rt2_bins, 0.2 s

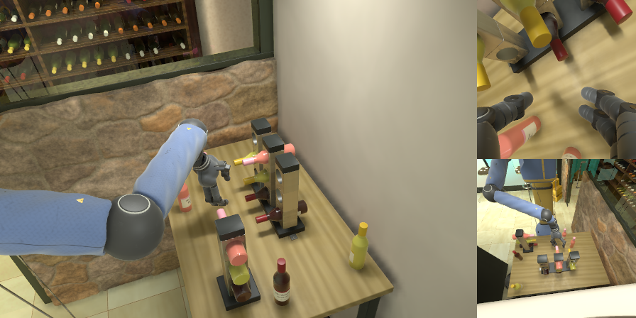R 871 141 119, 36 20 -91, -49 -79 -37, 72, tips 0 -48 176, 15 47 178, -15 47 178. Base. Camera 688 -830 1010, 20 77 -61, 95 -31 -8

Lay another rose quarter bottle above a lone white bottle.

0 124 144 139 144 149 114 133 128 128 128 128 128 128 128 128 128 128 128 128
